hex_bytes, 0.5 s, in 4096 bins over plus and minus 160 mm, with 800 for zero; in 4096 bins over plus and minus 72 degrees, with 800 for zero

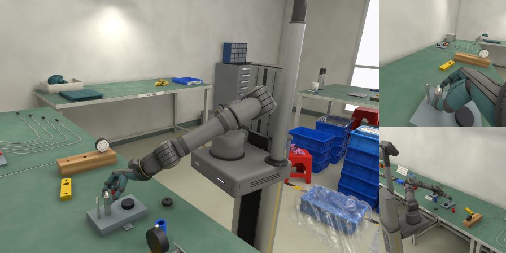R -220 441 655, -49 76 -42, -66 0 75, 17, tips 11 19 104, 14 59 105, 5 37 57. Base. Camera 1324, 1 32 95, 100 -3 0

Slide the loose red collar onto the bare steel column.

8048006FC800800800A1E80879A8007F787B8018007FE834800800800
